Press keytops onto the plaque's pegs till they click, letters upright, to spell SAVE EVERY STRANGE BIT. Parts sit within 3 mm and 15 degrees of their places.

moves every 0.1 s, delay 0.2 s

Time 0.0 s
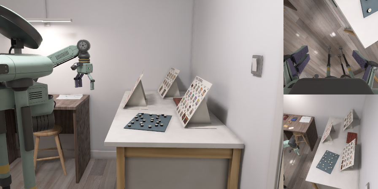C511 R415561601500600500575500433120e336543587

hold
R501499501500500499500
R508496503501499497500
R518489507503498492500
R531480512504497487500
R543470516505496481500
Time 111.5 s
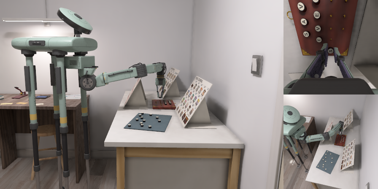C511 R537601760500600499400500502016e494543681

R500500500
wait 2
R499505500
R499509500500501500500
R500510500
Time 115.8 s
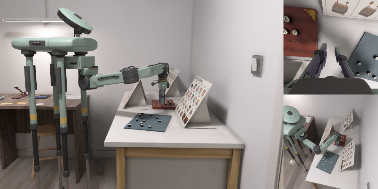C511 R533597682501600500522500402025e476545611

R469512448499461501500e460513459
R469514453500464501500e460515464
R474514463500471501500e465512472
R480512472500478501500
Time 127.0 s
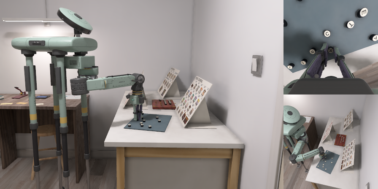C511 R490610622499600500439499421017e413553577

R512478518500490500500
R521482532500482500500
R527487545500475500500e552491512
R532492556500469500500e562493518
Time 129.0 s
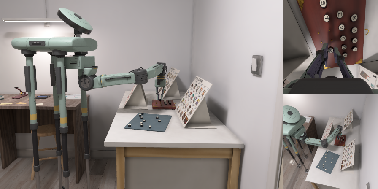C511 R536600738499600500599501487016e496550658

R503503510501495499500
hold
hold
R500500499500500500500
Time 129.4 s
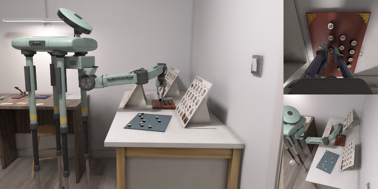C511 R537602744500600500600500497016e496551664

hold
R500500500
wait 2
R500505499500499500500
R500509499
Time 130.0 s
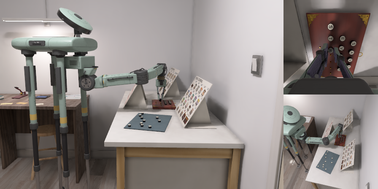C511 R537602744500600500600500497016e496551664

R500510499500499500500
R500508500
R500506500
R500504500500500500510e500498500
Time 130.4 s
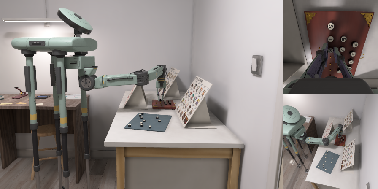C511 R537605743500600500600500499016e496553663

R500501500500500500505
R500499500
R500494500
R500491500500500500487
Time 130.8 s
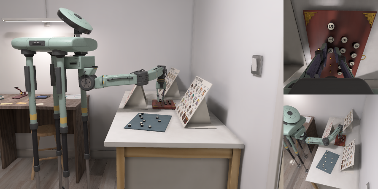C511 R537606743500600500600500499022e496552663

R500492500
hold
hold
R500501500
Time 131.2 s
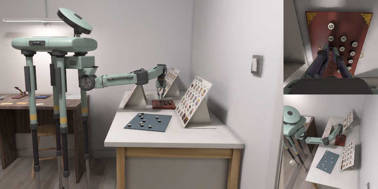C511 R537603743500600500600500499007e496551663

R500502500
R500505500
R500513500
R500519500
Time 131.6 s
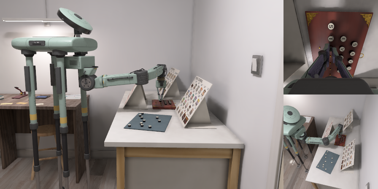C511 R537604743500600500600500499007e496552663

R500519500
hold
hold
R500504500
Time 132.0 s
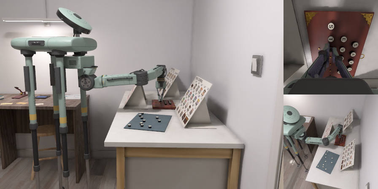C511 R537605743501600501600499499007e496553663

R500490498499501501500e499491500
R499483491499505501500e498486493
R496479481500510500517
R493486466500518500500
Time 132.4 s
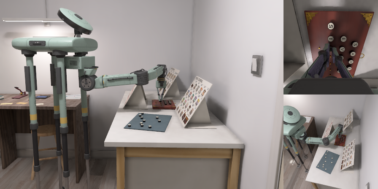C511 R537601742500600500600500496007e496550662

R491492452500525500500
R489496441500530500500e488497441
R486499436500533500500e483496438
R484500434500535501500e478496439
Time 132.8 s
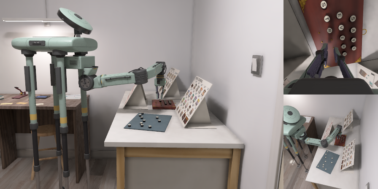C511 R533597724501600500593499464024e493548643

R483500435500536501500e474498442
R483500434500536501500e469498443
R481500434500536501500e465498446
R480500435499535501500e461498449
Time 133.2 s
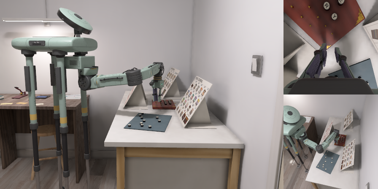C511 R526597696501600500564500423024e481547618

R479500434499536501500e456498451
R479500436500535501500e453497456
R477500435500536501500e448497458
R476500436500536501500e445498462
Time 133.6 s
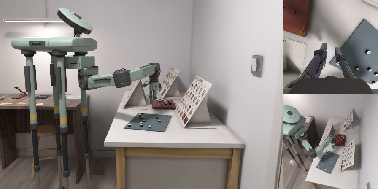C511 R517597670501600500518500402024e463546597

R475500438499535501500e444499467
R475500439499535501500e444499473
R473500437499536501500e440499476
R473500439500534501500e441499482
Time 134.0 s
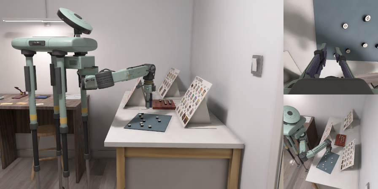C511 R506597643500600500466500406024e439546583

R472501440500534500500e441500487
R470503439499535500500e440500491
R469506440499535501500e444502495
R471511445500533501500e448505498
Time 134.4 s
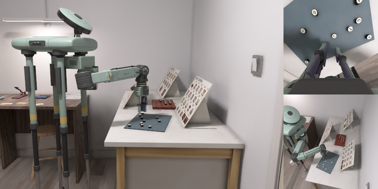C511 R492598615500600500421500439024e413546577

R473515450500530500500e455507501
R478515461499523500500e466506502
R484512471499517501500e477504502
R490508482499510501500
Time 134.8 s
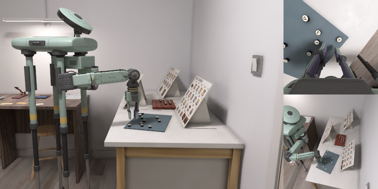C511 R481604596500600500403500475024e394549578

R496504492500504500500
hold
hold
R500500500
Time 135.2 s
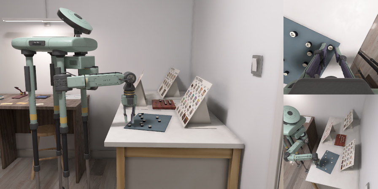C511 R479605592500600500402500481024e390550578

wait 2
R500505501
R501511501
R501513501
R501511500500500500489
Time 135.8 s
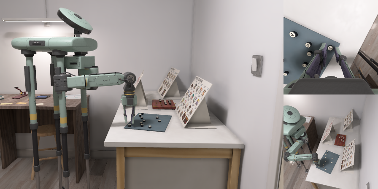C511 R479607593500600500402500481024e390551578

R500506501
hold
hold
hold
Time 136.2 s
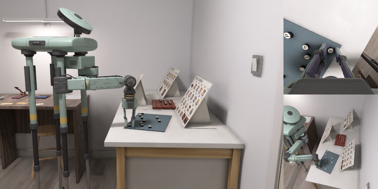C511 R479610593500600500402500481024e390553578

hold
hold
hold
R500499500499500500491
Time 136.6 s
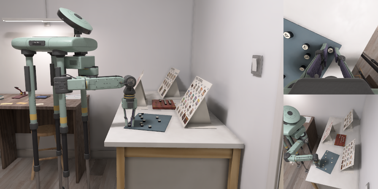C511 R479610593500600500402500481017e390553578

R500492499500500500491
R501485501500500500492
R505480508500495500500
R511479518500489500500e514488499
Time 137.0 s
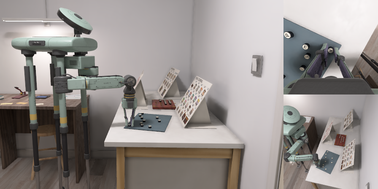C511 R479608593500600500402500481017e390551578

R519482531500481500500e527489498
R526486543500473500500e539491498
R530492554500467500500e551495500
R532496559500464500500e558498503
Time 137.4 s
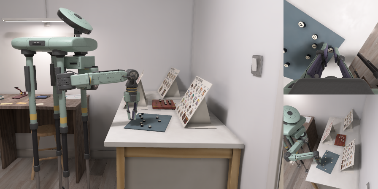C511 R485600602500600500408500461016e401547577

R533499562500461500500e563500507
R532500562501462500500e563500512
R531500562501462500500
R529500563501462500500
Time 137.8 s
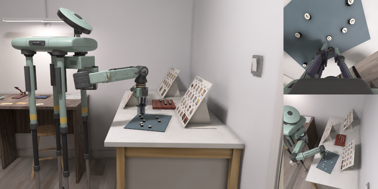C511 R501599630499600499446499416016e427546580

R528501565501461499500e561502527
R527501565501462499500e559502532
R526500565500462499500e557501537
R525500566500462499500e554503541
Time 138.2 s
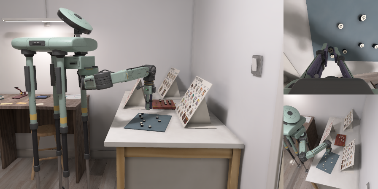C511 R512599653499600500492500400016e453547590

R524500565501462499500e549502545
R522500566501462500500e545502548
R521500566501462500500e541501552
R520500566501463499500
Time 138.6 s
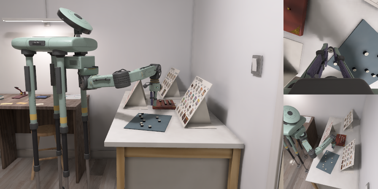C511 R523599685499600500553500415016e475548609

R519501567501462499500
R518502568501462499500e528503560
R516504564500464499500e522500560
R514504557500468499500
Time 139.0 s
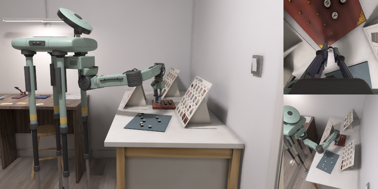C511 R532599713499600500590501455016e490549634

R511506545501475499500
R508506534501481499500
R505504519501489499500
R503502509501495499500
